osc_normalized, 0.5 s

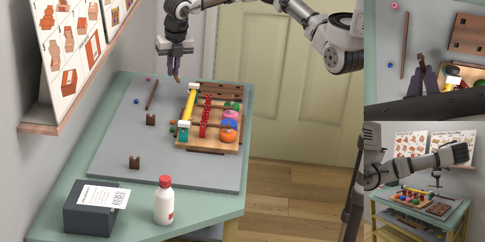R 754 38 122, 6 -9 -99, -84 -54 0, 9. Base. Camera 226 1707 953, 24 -83 -50, -95 -31 4

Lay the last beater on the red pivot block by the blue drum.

[-0.230, 0.163, 0.028, -0.004, -0.006, -0.565, 0.89, 0.000, 0.000, 0.000]
